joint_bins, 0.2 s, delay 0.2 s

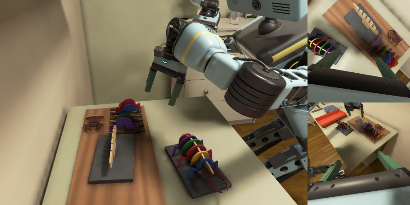R joints 89 57 -7 138 -72 85 0, 382 -186 268, 32 73 -60, 94 -31 13, 110. L joints 139 40 -84 106 81 -107 -76, 556 232 181, 29 26 -92, 67 -75 0, 110. Torso joints 268. Base. Camera 553 889 519, 3 -87 -49, -100 -4 1

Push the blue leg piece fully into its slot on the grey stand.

129 128 128 128 128 128 129 255 128 128 128 129 128 128 128 255 128 135 131 124
